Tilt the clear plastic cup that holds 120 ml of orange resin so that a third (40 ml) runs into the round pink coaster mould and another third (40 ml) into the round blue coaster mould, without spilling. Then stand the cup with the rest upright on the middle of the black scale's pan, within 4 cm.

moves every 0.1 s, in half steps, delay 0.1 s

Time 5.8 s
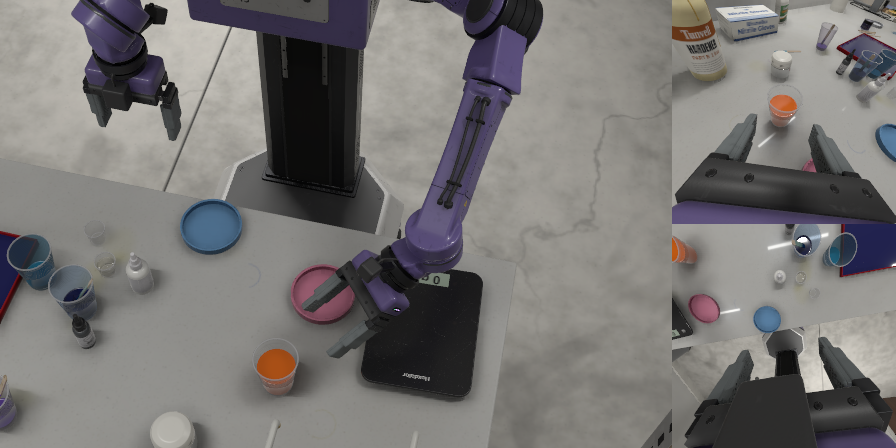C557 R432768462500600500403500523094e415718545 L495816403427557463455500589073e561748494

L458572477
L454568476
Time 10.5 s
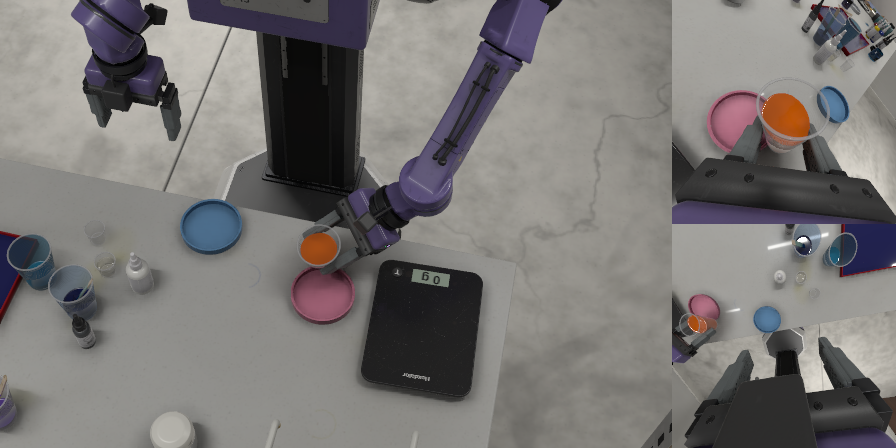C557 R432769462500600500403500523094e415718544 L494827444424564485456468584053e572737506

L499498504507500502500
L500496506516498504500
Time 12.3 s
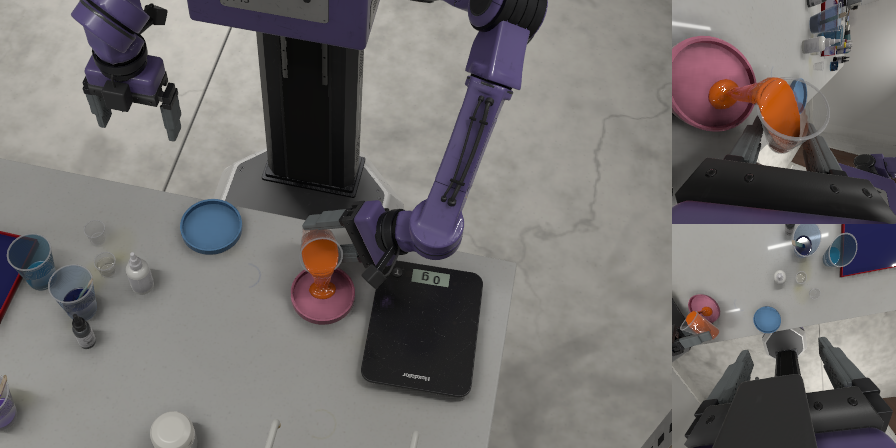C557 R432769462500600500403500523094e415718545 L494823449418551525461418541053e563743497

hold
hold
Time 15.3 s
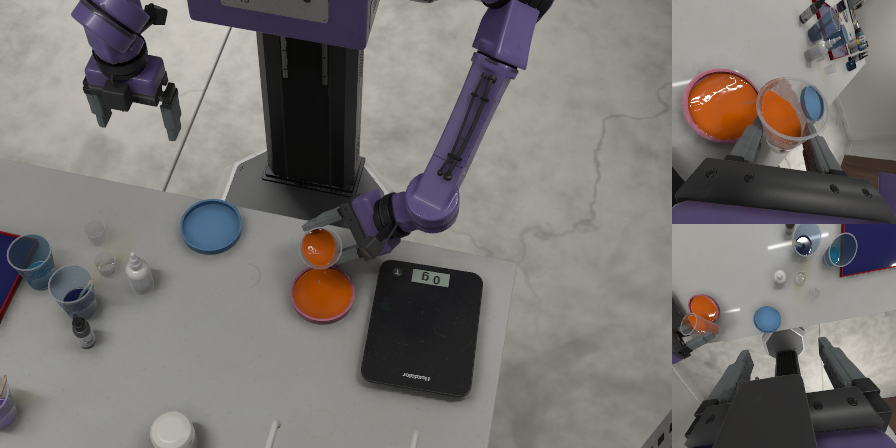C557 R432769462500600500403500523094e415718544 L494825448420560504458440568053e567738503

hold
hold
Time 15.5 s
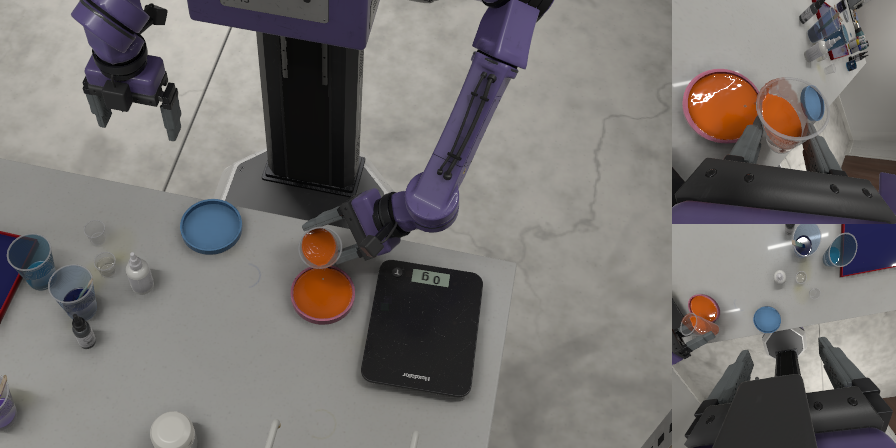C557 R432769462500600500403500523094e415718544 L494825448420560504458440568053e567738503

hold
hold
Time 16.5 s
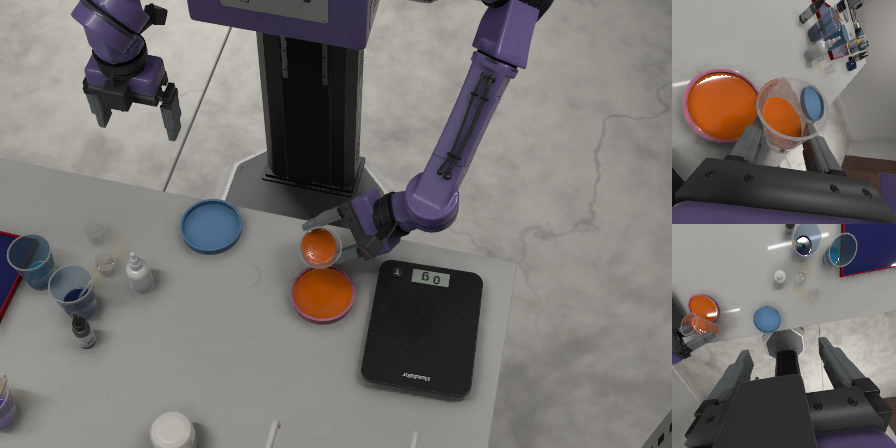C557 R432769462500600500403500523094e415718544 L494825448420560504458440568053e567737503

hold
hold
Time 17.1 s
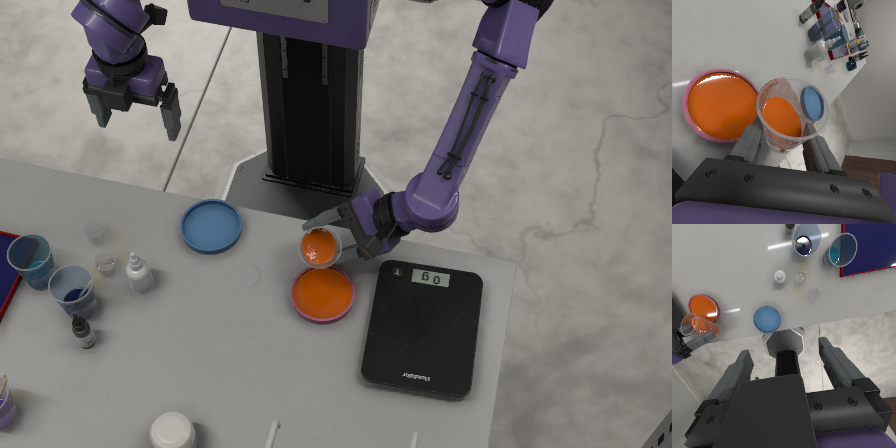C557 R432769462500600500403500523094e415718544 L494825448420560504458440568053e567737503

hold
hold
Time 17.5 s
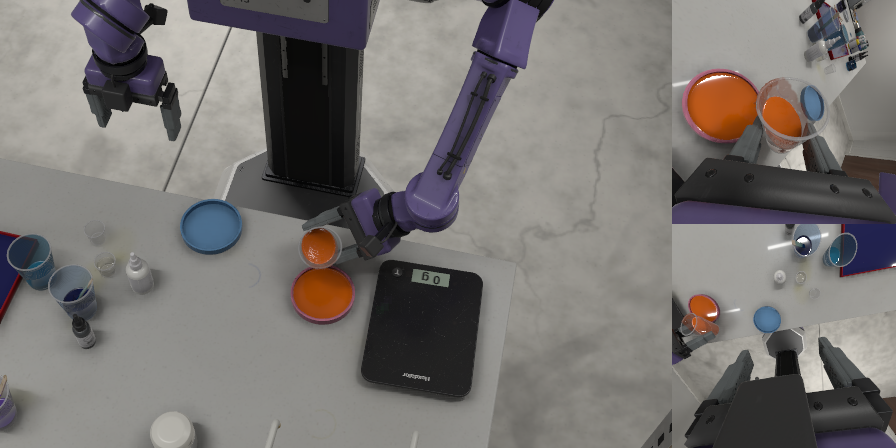C557 R432769462500600500403500523094e415718544 L494825448420560504458440568053e567737503

hold
hold
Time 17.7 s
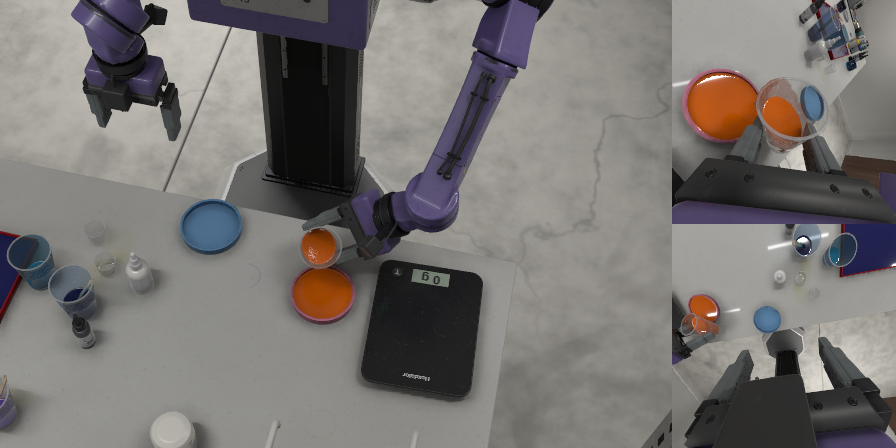C557 R432769462500600500403500523094e415718544 L494825448420560504458440568053e567737503

L493500506
L483500513
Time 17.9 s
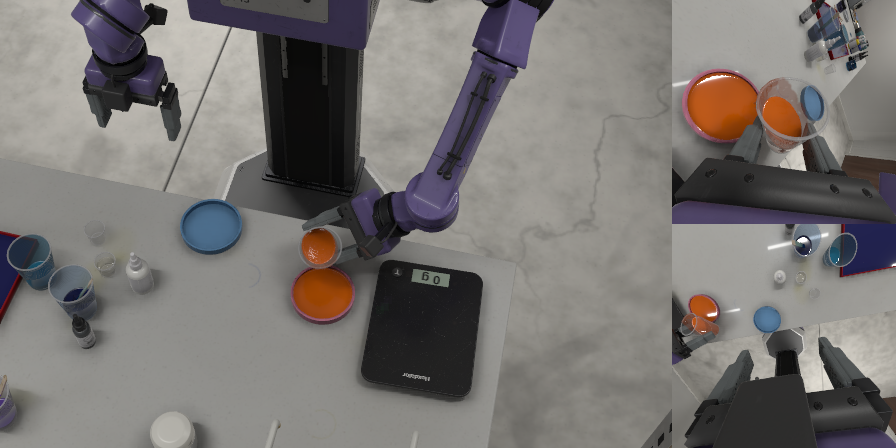C557 R432769462500600500403500523094e415718544 L494825448420560504458440568053e567737503

L464498525502500501500
L445498539
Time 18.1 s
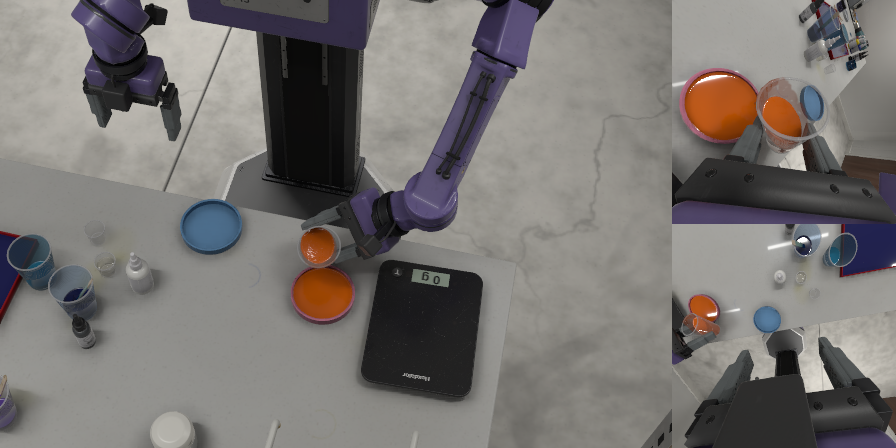C557 R432769462500600500403500523094e415718544 L493825449420560504458440568053e567737503

L428498552504500501500
L415498560
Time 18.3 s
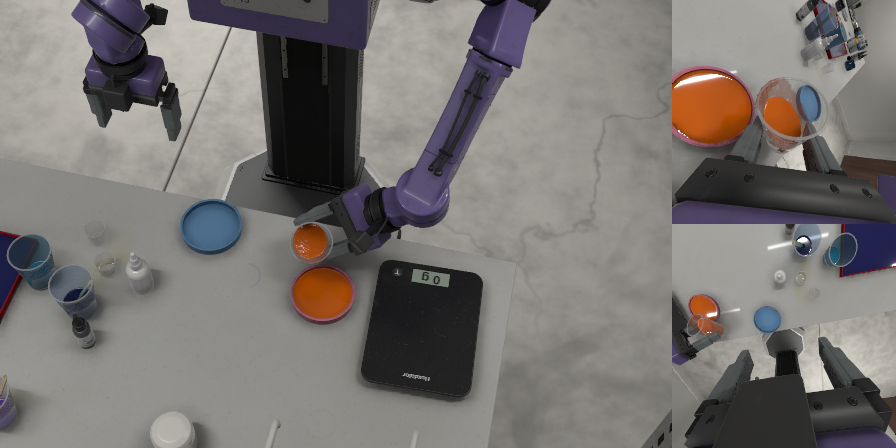C557 R432769462500600500403500523094e415718544 L488825452420560504458439567053e565736503

L411498565504500499500
L409498566
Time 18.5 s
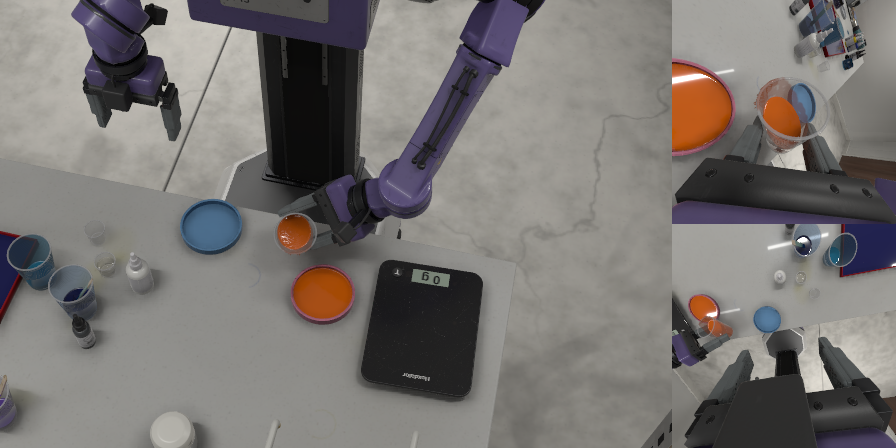C557 R432769462500600500403500523094e415718544 L482825456420559505458438567053e564736503

L409498568504500501500
L409498568
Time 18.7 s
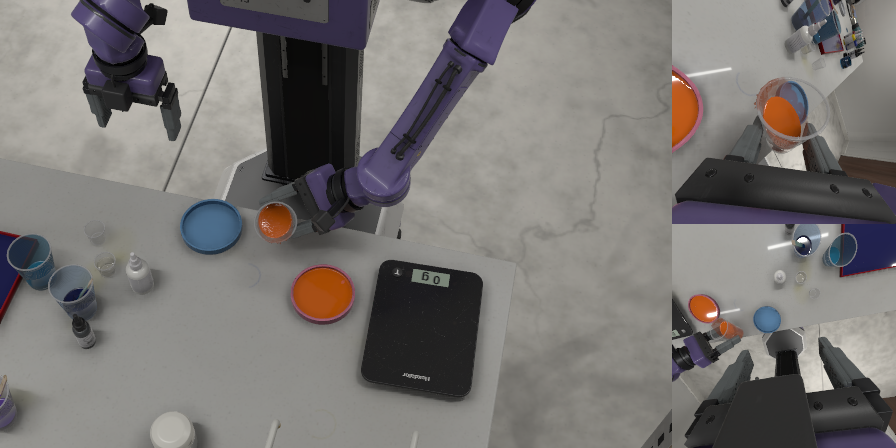C557 R432769462500600500403500523094e415718544 L472825463420560505458438566053e560734502

L407498568504500501500
L409498566504500501500
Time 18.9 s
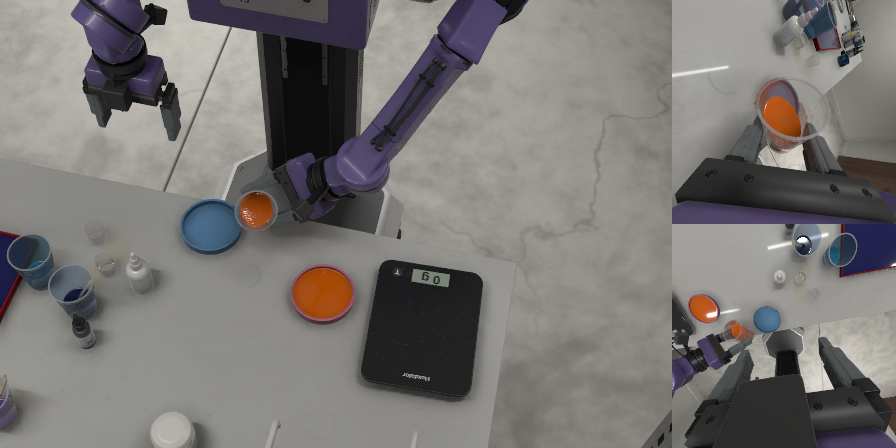C557 R432769462500600500403500523094e415718544 L465825468420559506458437565053e557734501

L416498562
L426498555502500501500
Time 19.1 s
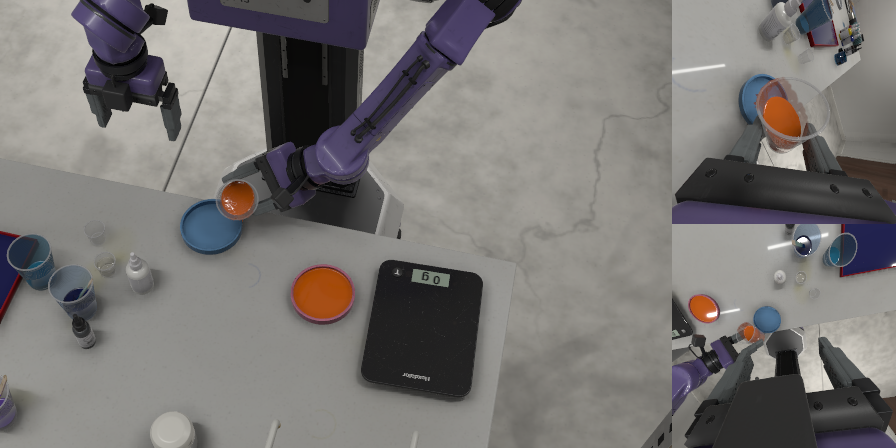C557 R432769462500600500403500523094e415718544 L457825474420559507458436564053e554735500

L443498541502500501500
L462498528
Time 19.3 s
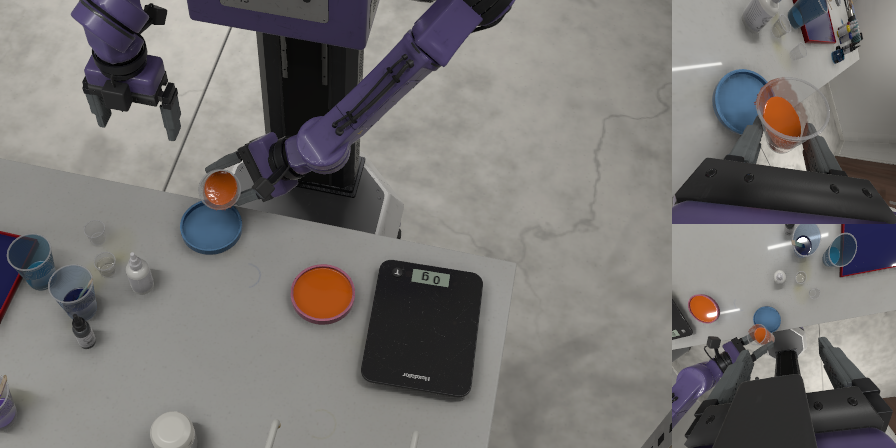C557 R432769462500600500403500523094e415718544 L451825478420559507458435564053e551736499

L479498514
hold
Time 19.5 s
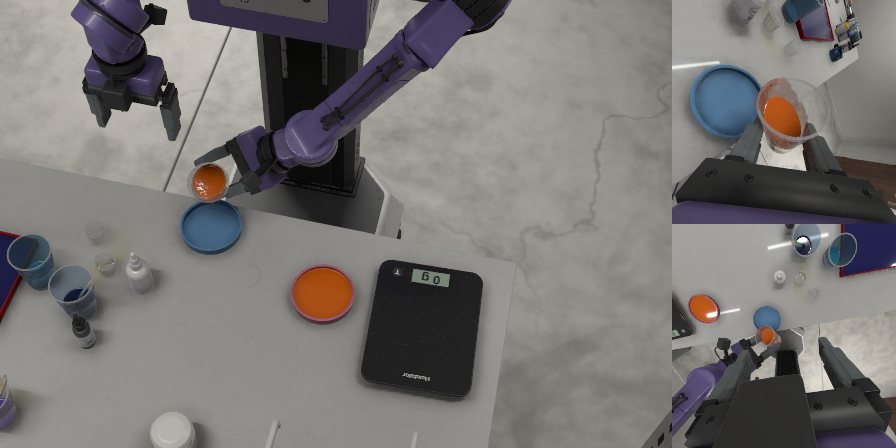C557 R432769462500600500403500523094e415718545 L448824480420559508458435563053e551736498

hold
hold
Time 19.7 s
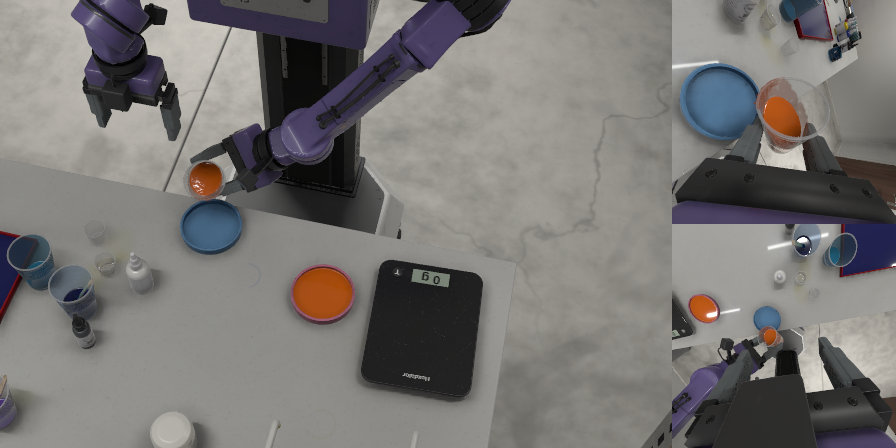C557 R432769462500600500403500523094e415718545 L447824481420559508458435563053e550736498

L501498502507500502500
L501496502515500502500
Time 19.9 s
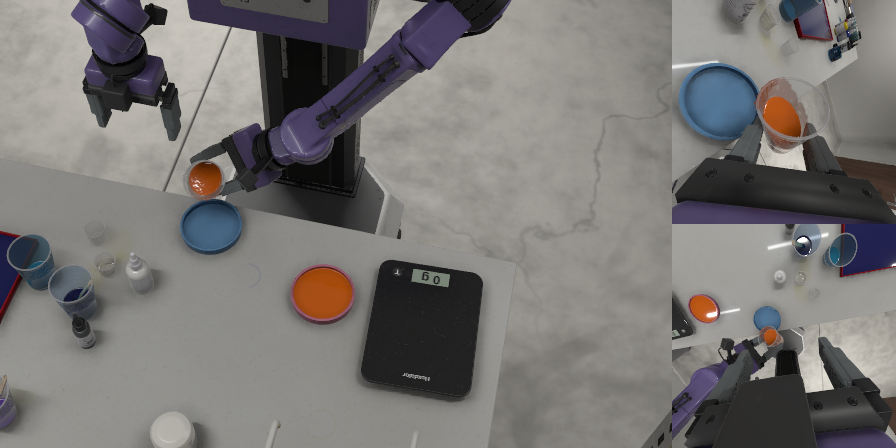C557 R432769462500600500403500523094e415718545 L447824481420559508458435563053e550736498

L501496504526500503500
L499494504532500503500
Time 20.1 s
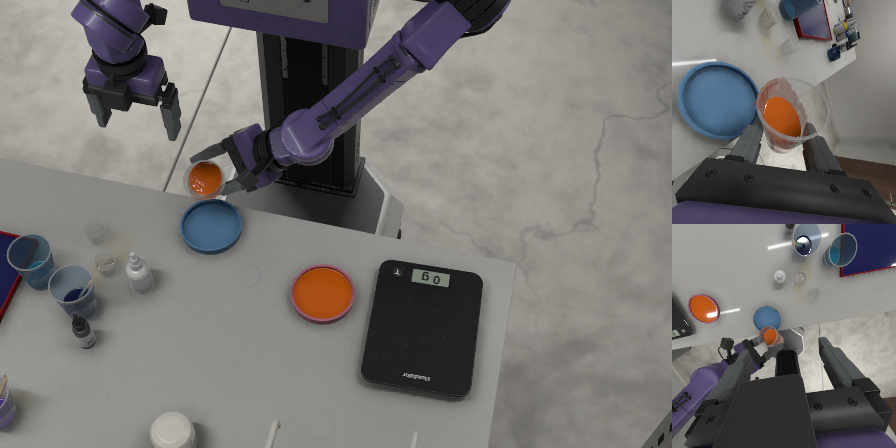C557 R432769462500600500403500523094e415718545 L447824481419558509459433561053e550736498

L499496504538500503500
L499496504538500503500
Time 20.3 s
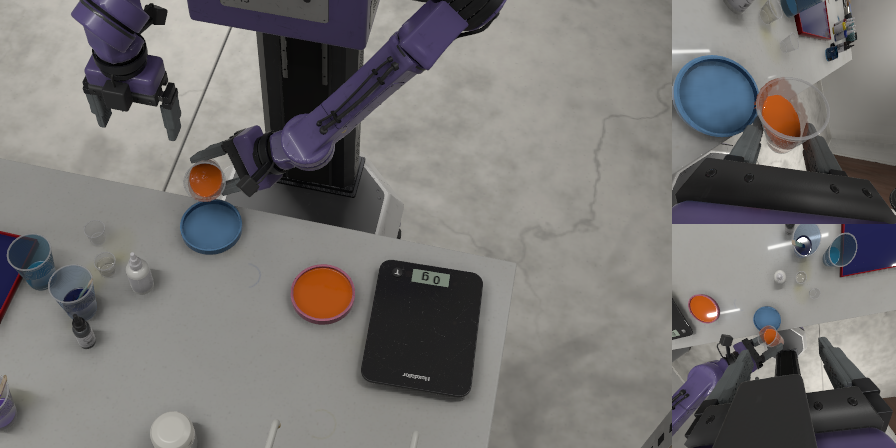C557 R432769462500600500403500523094e415718545 L447824481419556515459427555053e549736498

L501496502538500503500
L501496502538500503500
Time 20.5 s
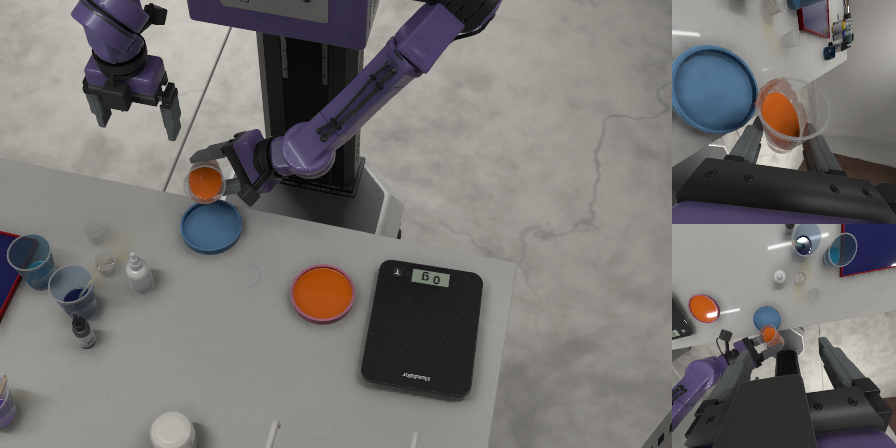C557 R432769462500600500403500523094e415718545 L447823482418553522460420544053e547737497

L500498500537500504500
L500498500533500505500
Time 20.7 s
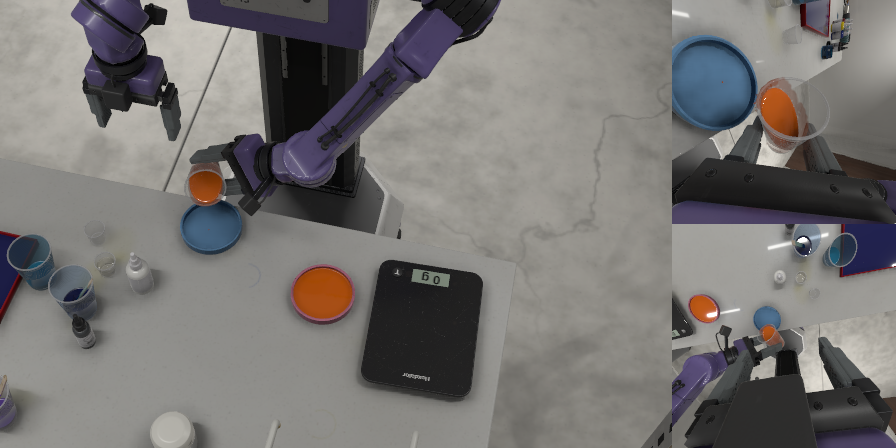C557 R432769462500600500403500523094e415718545 L447823482418550527461416537053e546738496

L499500498526500503500
L500498500520500503500
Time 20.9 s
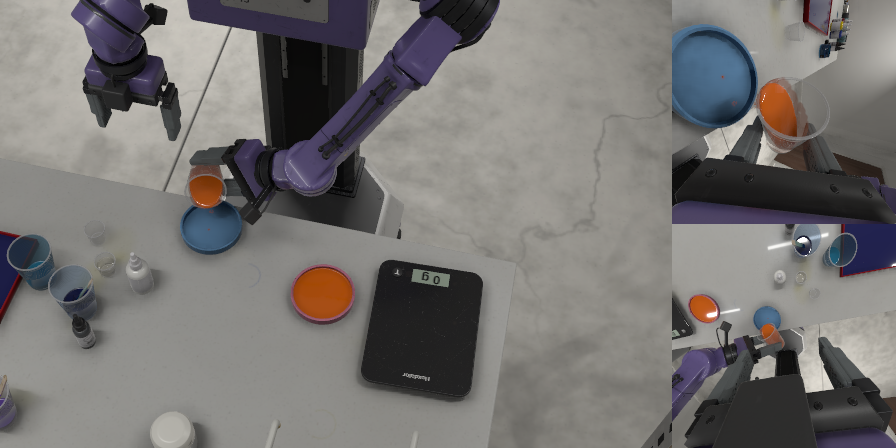C557 R432769462500600500403500523094e415718545 L447823482417546531462412528053e546740495

L500498500
hold
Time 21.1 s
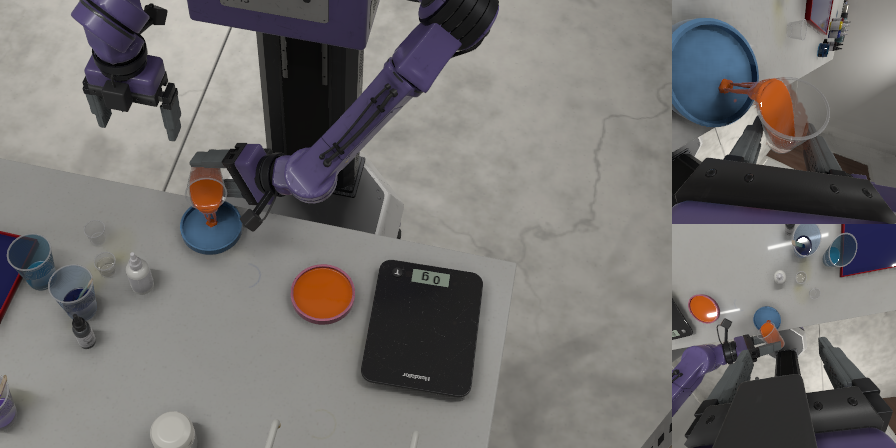C557 R432769462500600500403500523094e415718545 L447823482417543534463410523053e545742494

hold
hold
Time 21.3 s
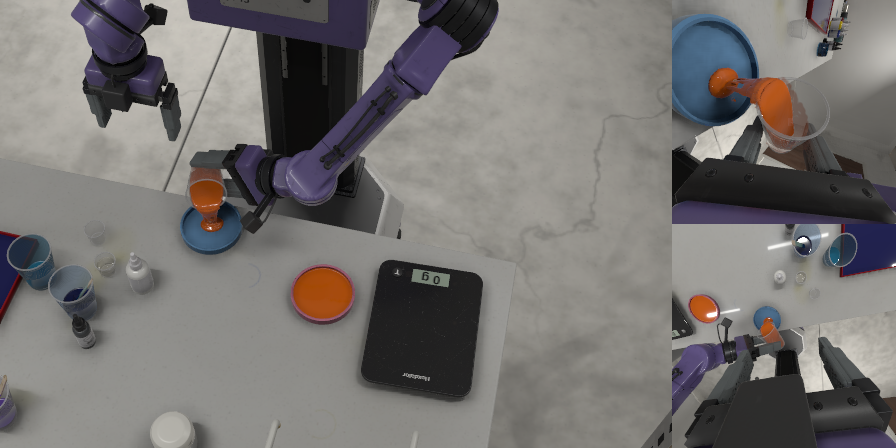C557 R432769462500600500403500523094e415718545 L447823482416542535463409521053e545742493

hold
hold
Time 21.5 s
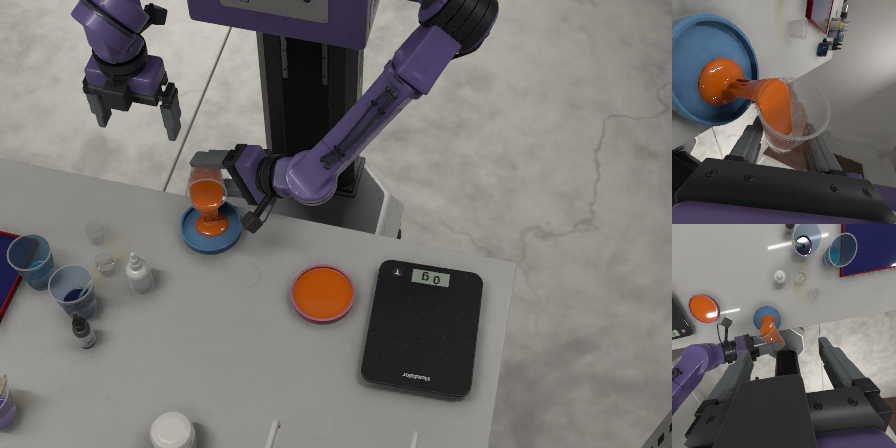C557 R432769462500600500403500523094e415718545 L447823482416542535463409521053e545742493

hold
L500500500
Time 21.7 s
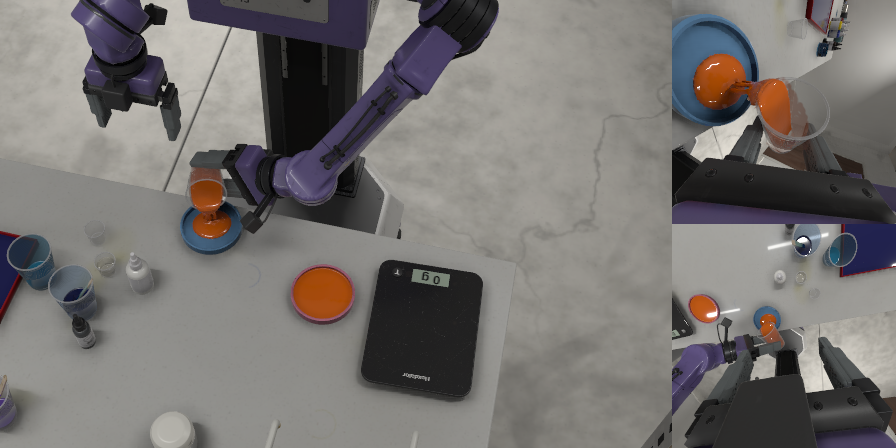C557 R432769462500600500403500523094e415718544 L447823482416542535463409521053e545742493

hold
hold
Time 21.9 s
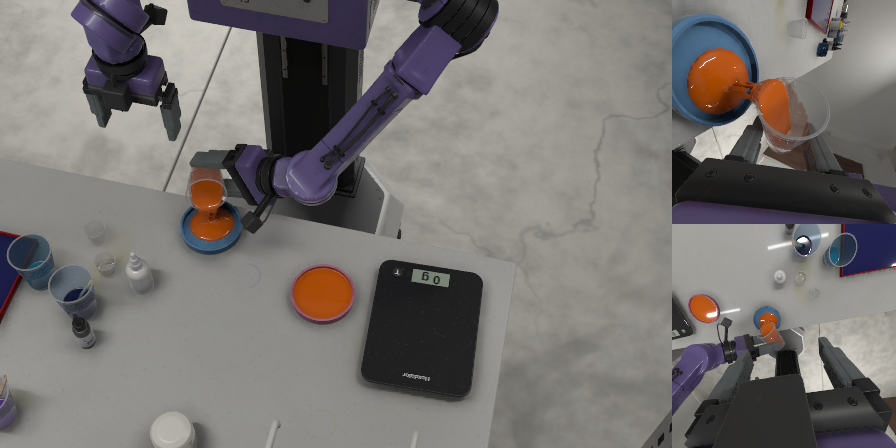C557 R432769462500600500403500523094e415718544 L447823482416542535463409521053e545742493

hold
hold
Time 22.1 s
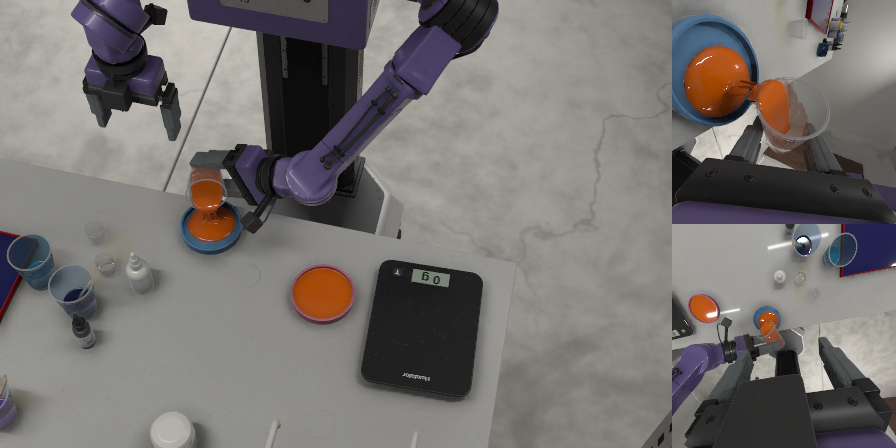C557 R432769462500600500403500523094e415718544 L447823482416542535463409521053e545742493

hold
hold
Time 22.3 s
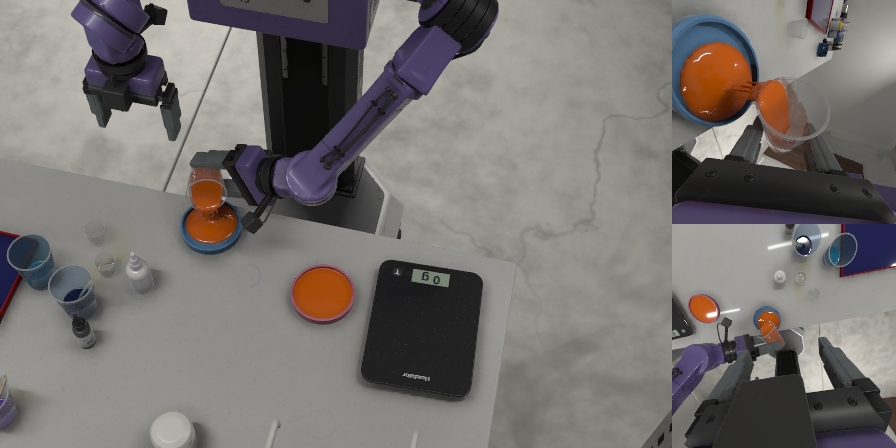C557 R432769462500600500403500523094e415718544 L447823482416542535463409521053e545742493

hold
hold
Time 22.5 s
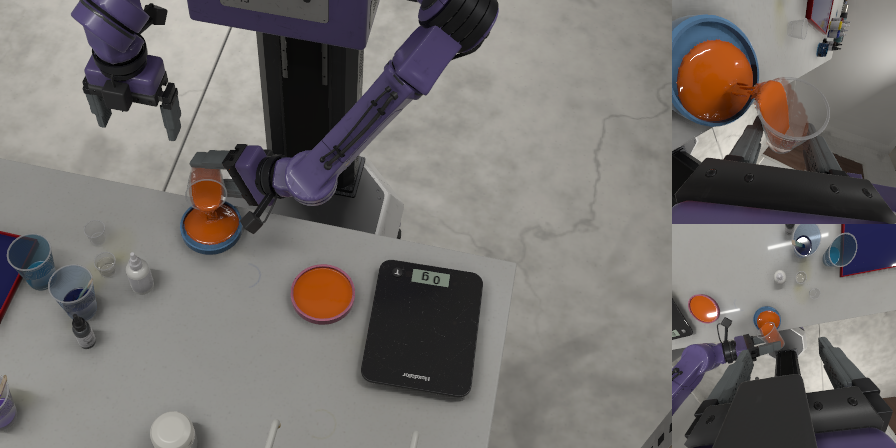C557 R432769462500600500403500523094e415718544 L447823482416542535463409521053e545742493

hold
hold
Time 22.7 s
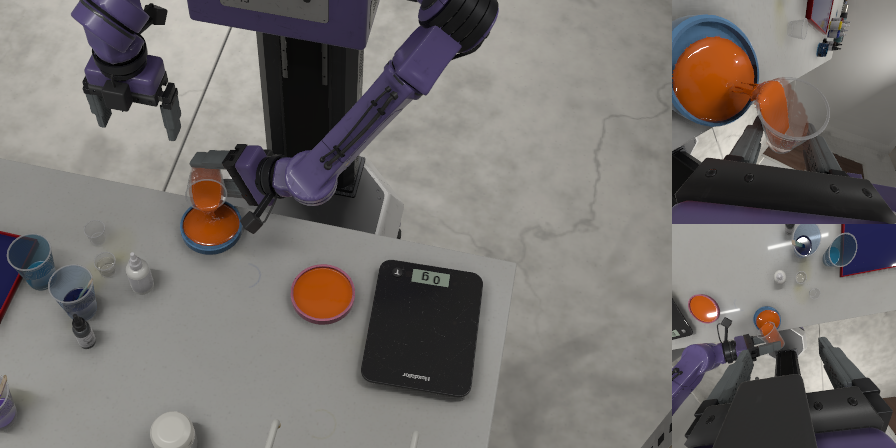C557 R432769462500600500403500523094e415718544 L447823482416542535463409521053e545742493

hold
hold
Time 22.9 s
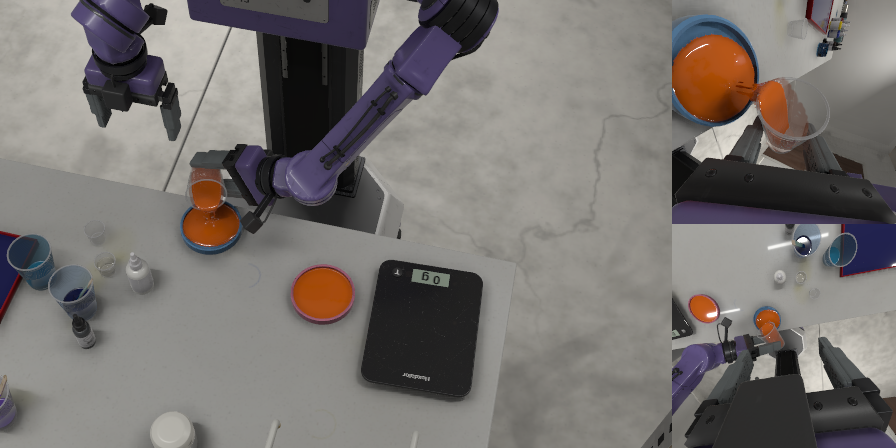C557 R432769462500600500403500523094e415718544 L447823482416542535463409521053e545742493

L500500500494500500500
L501500502487500498500
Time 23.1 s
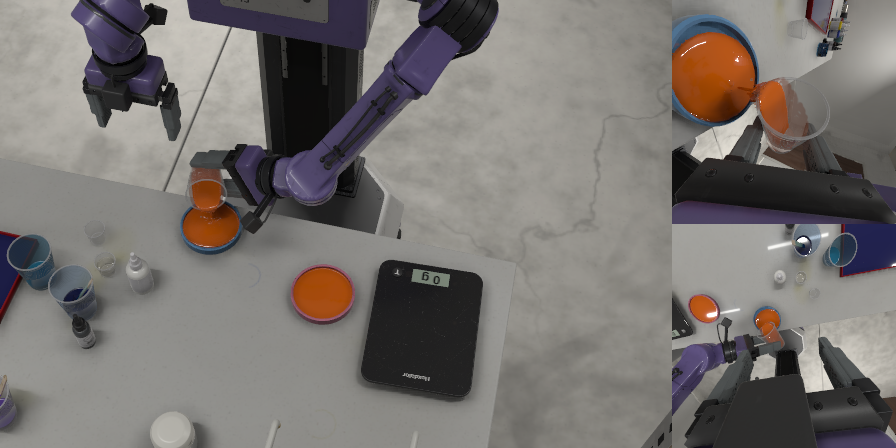C557 R432769462500600500403500523094e415718544 L447823482416542535463409521053e545742493

L501500502476500496500
L501500502470500496500
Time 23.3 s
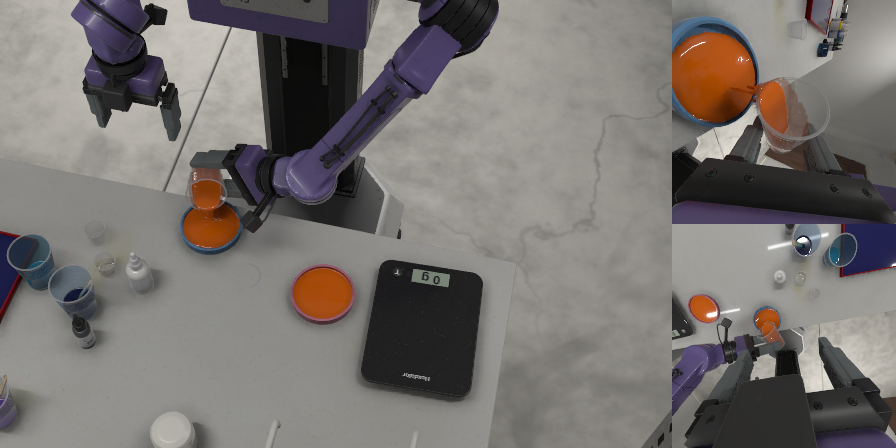C557 R432769462500600500403500523094e415718544 L447823482417544533463411525053e546741494

L501500502464500498500
L500500500463500496500
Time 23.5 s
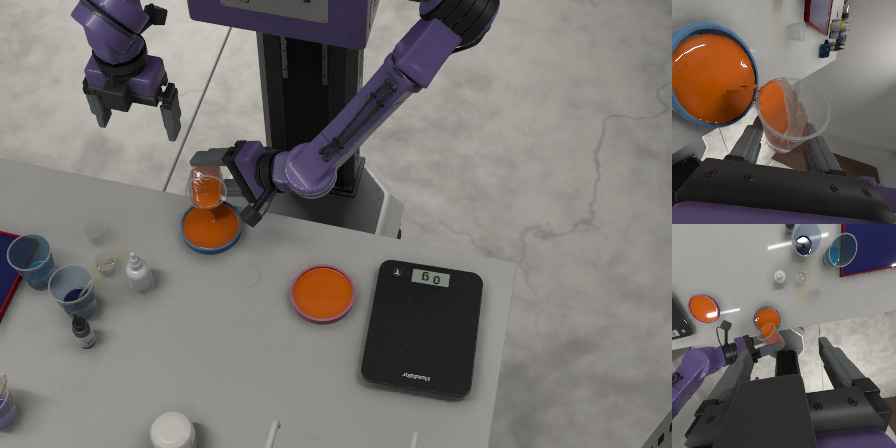C557 R432769462500600500403500523094e415718544 L447823482417548529462414533053e546739496

L500502500465500495500
L499502498470500496500
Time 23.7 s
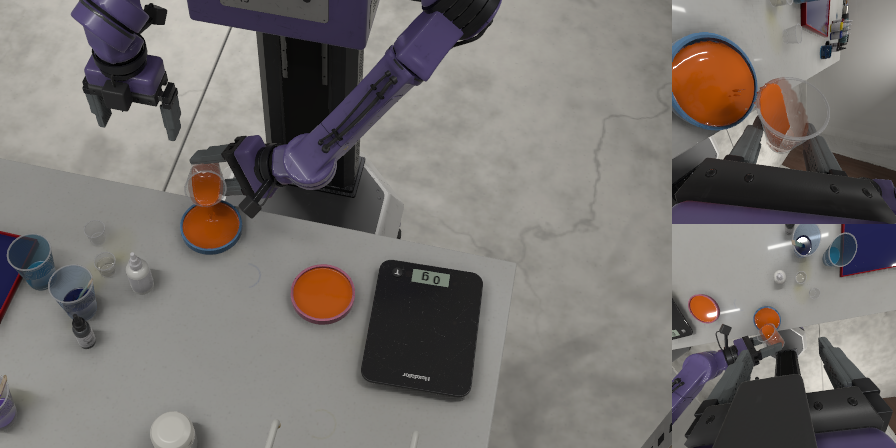C557 R432769462500600500403500523094e415718544 L447823482418551524461418542053e547737497

L500502500476500496500
L501500498483500499500
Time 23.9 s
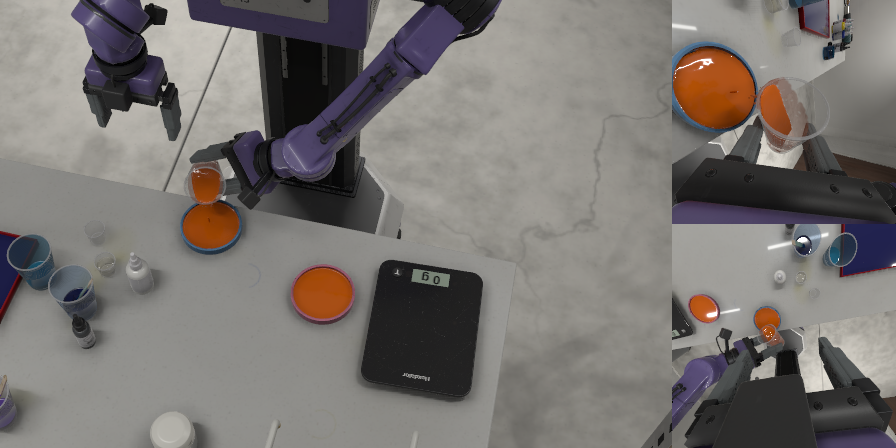C557 R432769462500600500403500523094e415718544 L447824482418554520460421547053e547736497

L502500499489500499497
hold
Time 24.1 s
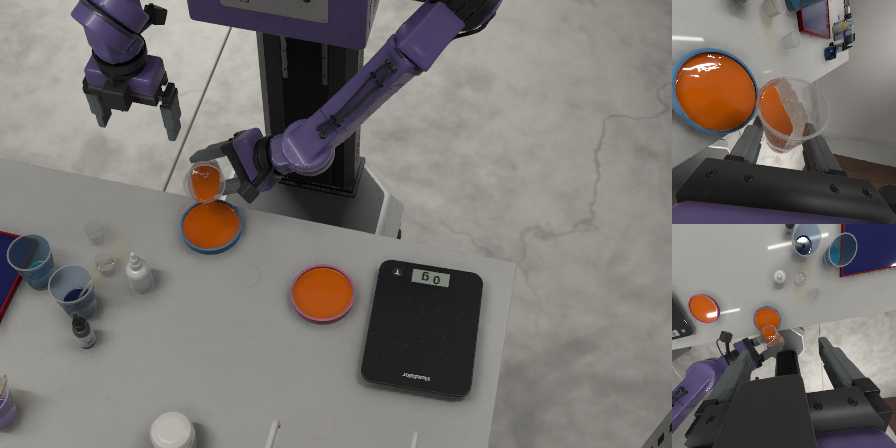C557 R432769462500600500403500523094e415718544 L447824482419556517459425552053e548736498

hold
hold
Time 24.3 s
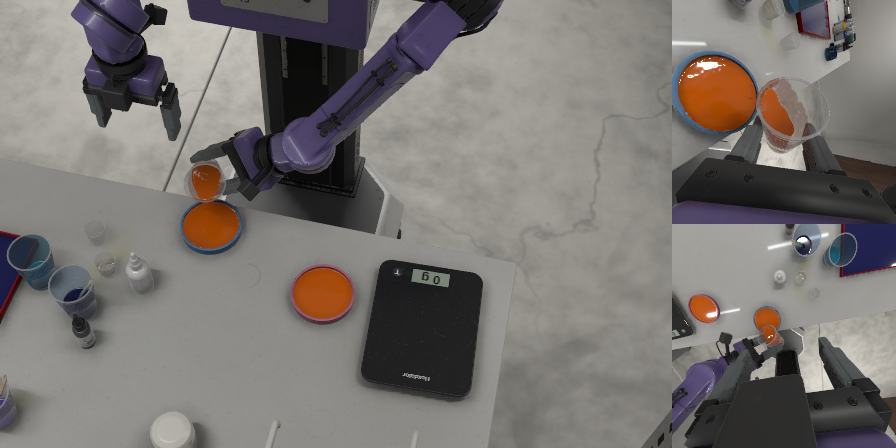C557 R432769462500600500403500523094e415718544 L447824481419556516459426553052e548736498

hold
hold
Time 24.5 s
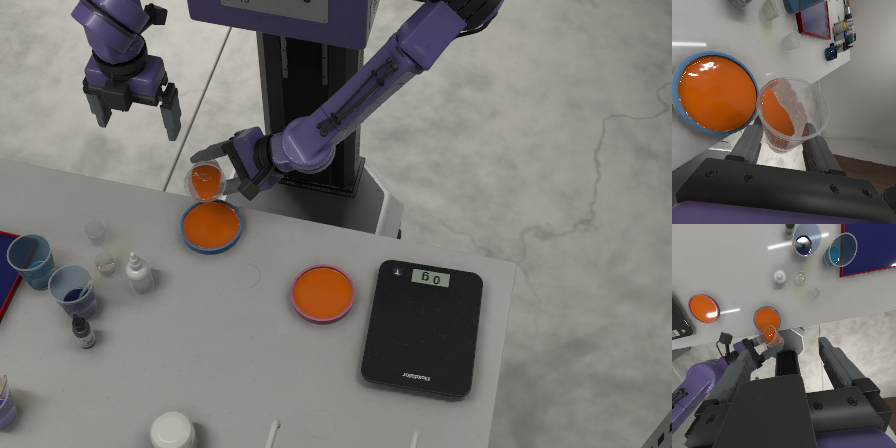C557 R432769462500600500403500523094e415718544 L447824481419556516459426554052e548736498

hold
hold
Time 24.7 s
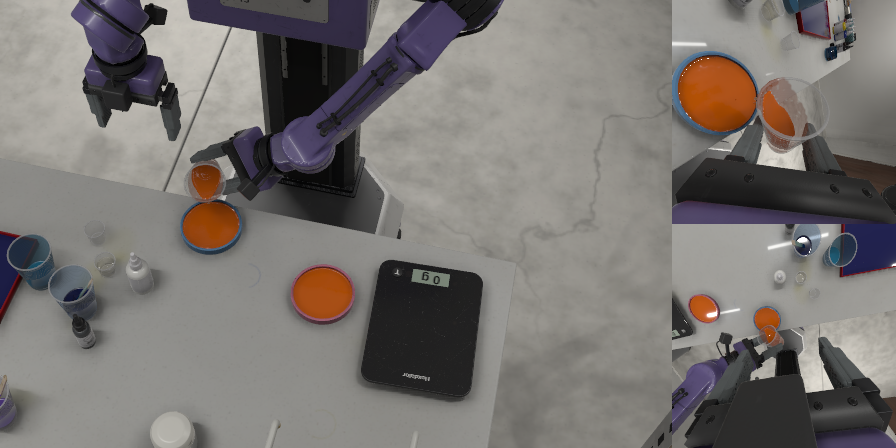C557 R432769462500600500403500523094e415718544 L447824481419556516459426554052e548736498

hold
hold
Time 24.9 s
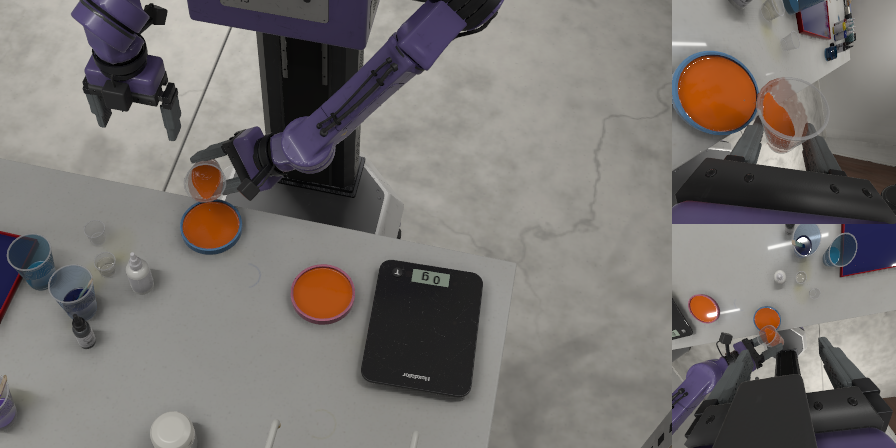C557 R432769462500600500403500523094e415718544 L447824481419556516459426553052e548736498

hold
hold
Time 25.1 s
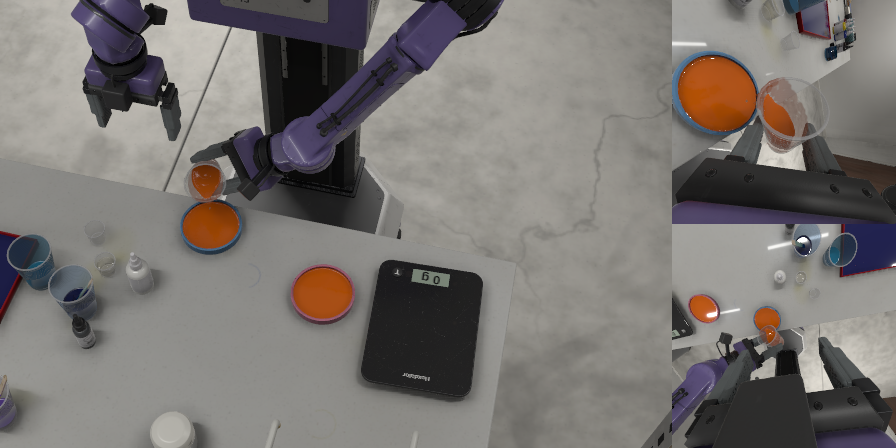C557 R432769462500600500403500523094e415718544 L447824481419556516459426553052e548736498

hold
hold
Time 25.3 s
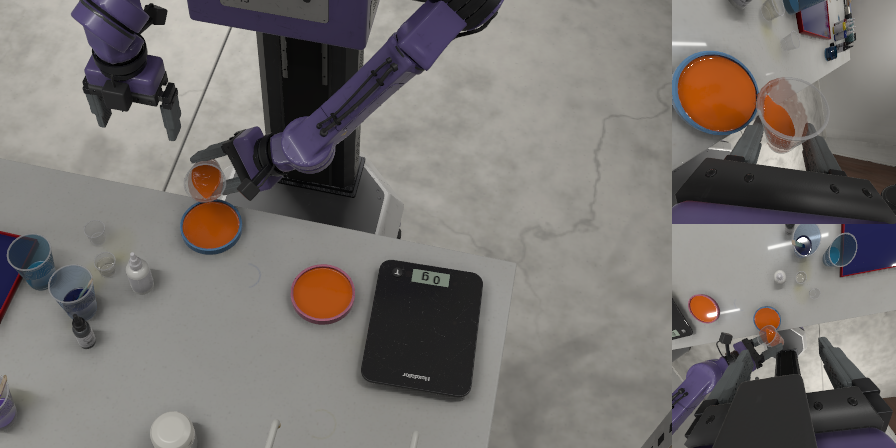C557 R432769462500600500403500523094e415718544 L447824481419556516459426553052e548736498

hold
hold
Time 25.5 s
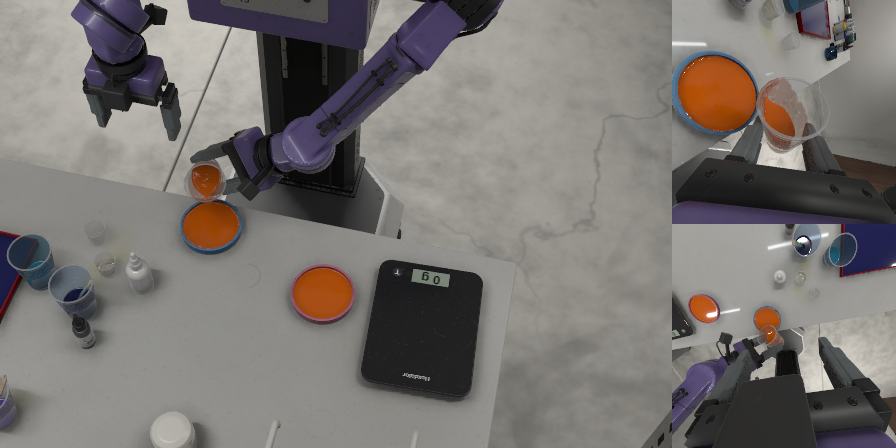C557 R432769462500600500403500523094e415718544 L447824481419556516459426553052e548736498

hold
hold
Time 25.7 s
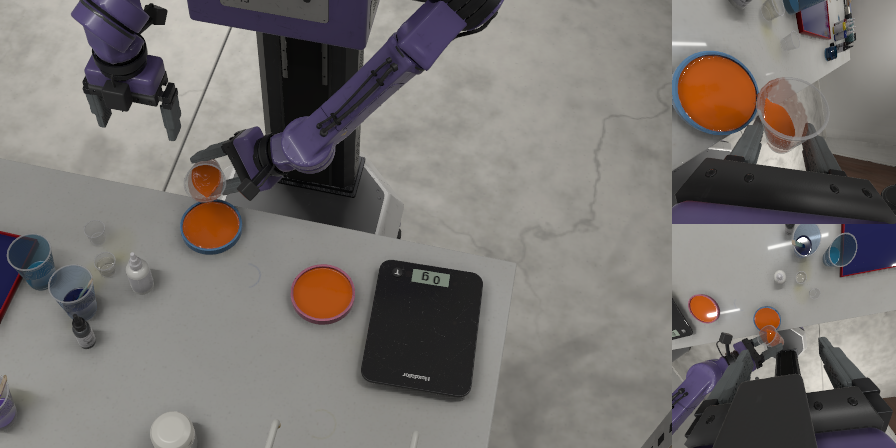C557 R432769462500600500403500523094e415718544 L447824481419556516459426553052e548736498

hold
hold
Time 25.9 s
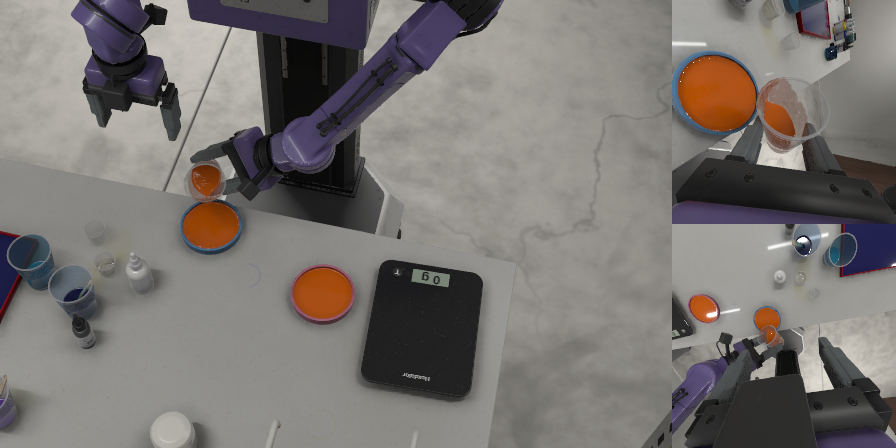C557 R432769462500600500403500523094e415718544 L447824481419556516459426553052e548736498

hold
hold
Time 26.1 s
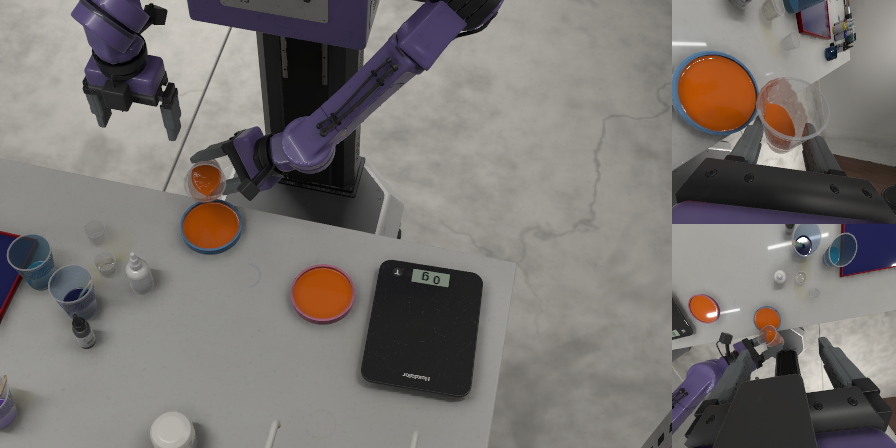C557 R432769462500600500403500523094e415718544 L447824481419556516459426553052e548736498

hold
hold
